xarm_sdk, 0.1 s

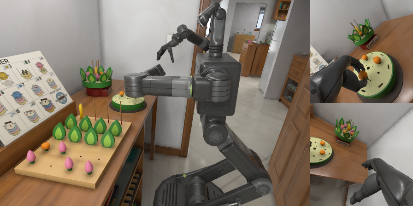R 283 -413 273, 0 0 -100, 93 -37 0, 96, tips 15 -12 123, 21 106 124, 4 106 125, -13 107 122, -28 104 102. L 437 -163 95, 23 -6 -97, -94 26 -24, 22, tips 15 -28 124, 24 -65 125, 6 -65 125, -10 -43 56, -22 -42 51. Base. Camera 186 954 536, 10 -91 -40, -99 -13 5
right.set_servo_cartesian([282.9, -413.0, 272.8, 179.8, -0.1, 68.6])
right.set_gripper_position(850)
right.move_thumb(14.9, -12.0, 123.1)
right.move_index(21.1, 105.7, 124.2)
right.move_middle(4.0, 106.3, 125.3)
right.move_ring(-12.5, 106.7, 121.6)
right.move_little(-28.1, 104.4, 102.2)
left.set_servo_cartesian([436.7, -163.4, 95.5, -166.2, 0.0, -105.4])
left.set_gripper_position(197)
left.move_thumb(15.4, -27.8, 124.3)
left.move_index(24.3, -65.0, 125.1)
left.move_middle(5.8, -65.1, 125.2)
left.move_ring(-9.9, -43.4, 55.7)
left.move_little(-21.6, -41.5, 50.6)
base.move(0.0, 0.0, 0.0)

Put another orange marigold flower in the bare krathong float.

right.set_servo_cartesian([283.0, -413.0, 272.7, 179.7, -0.1, 68.6])
left.set_servo_cartesian([436.1, -163.4, 88.8, -166.2, -0.1, -105.4])
left.set_gripper_position(65)
left.move_thumb(16.4, -42.6, 120.4)
left.move_index(23.1, -58.6, 123.5)
left.move_middle(6.4, -58.1, 123.3)
left.move_ring(-10.0, -43.7, 55.5)
left.move_little(-21.3, -41.5, 50.6)
base.move(0.0, 0.2, 0.0)
